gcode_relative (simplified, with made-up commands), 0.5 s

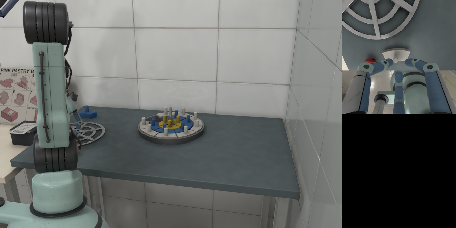R 195 104 91, 0 -1 -100, -50 -87 1, 31, tips 0 -23 147, 20 12 147, -20 12 146. Base. Camera -777 -525 600, 90 21 -37, 22 -98 -2

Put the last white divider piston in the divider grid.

G91 G1 X-3.2 Y4.6 Z-9.7 A0.0 B0.0 C0.0 S31.4
